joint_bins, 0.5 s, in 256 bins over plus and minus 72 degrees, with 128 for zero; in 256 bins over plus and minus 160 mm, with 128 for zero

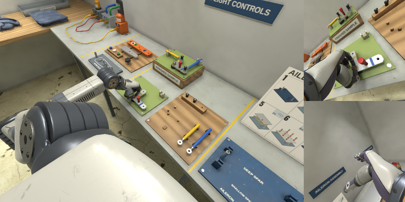R joints 32 54 23 137 28 -89 92, 478 -427 529, 94 20 -26, 29 -89 36, 96, tips 15 -12 123, 21 106 124, 4 106 125, -13 107 122, -28 104 102. L joints -40 47 35 115 51 -56 7, 364 511 23, 0 0 -100, -99 -15 0, 5, tips 18 -32 106, 20 -59 108, 7 -44 73, -10 -40 65, -21 -39 59. Torso joints 766. Base. Head 49 50. Camera 101 58 605, 42 49 -77, 76 -65 0

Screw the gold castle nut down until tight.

128 128 127 128 128 128 128 255 128 128 128 128 128 128 128 128 128 128 128 128 128 128 128 128 128 128 128 128 128 128 0 129 120 121 130 136 120 128 128 124 128 128 124 129 128 126 128 128 128 128 128 128
